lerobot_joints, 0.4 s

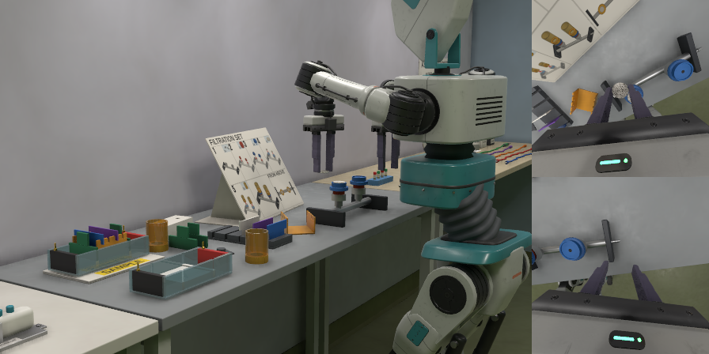R joints 117 66 -116 110 -81 85 -129, 420 -340 928, 0 0 -100, -17 -98 0, 56. L joints 105 -4 -104 64 110 -84 48, 493 -61 945, 0 1 -100, -29 -96 -1, 38. Torso joints 330. Base. Camera -840 1863 1281, 62 -77 -15, -78 -63 0
{"right_j1.pos": 116.5, "right_j2.pos": 66.4, "right_j3.pos": -116.1, "right_j4.pos": 109.8, "right_j5.pos": -81.0, "right_j6.pos": 85.3, "right_j7.pos": -129.3, "right_grip.pos": 44, "left_j1.pos": 105.0, "left_j2.pos": -3.9, "left_j3.pos": -103.8, "left_j4.pos": 63.7, "left_j5.pos": 110.0, "left_j6.pos": -84.2, "left_j7.pos": 48.2, "left_grip.pos": 30, "t1.pos": 329.7, "forward.pos": 0.0, "left.pos": 0.0, "turn_left.pos": 0.0}

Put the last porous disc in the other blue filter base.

{"right_j1.pos": 116.5, "right_j2.pos": 66.4, "right_j3.pos": -116.0, "right_j4.pos": 109.8, "right_j5.pos": -80.9, "right_j6.pos": 85.3, "right_j7.pos": -129.4, "right_grip.pos": 44, "left_j1.pos": 104.7, "left_j2.pos": -5.7, "left_j3.pos": -103.4, "left_j4.pos": 61.7, "left_j5.pos": 109.8, "left_j6.pos": -84.3, "left_j7.pos": 48.6, "left_grip.pos": 28, "t1.pos": 329.7, "forward.pos": 0.1, "left.pos": 0.0, "turn_left.pos": 0.0}
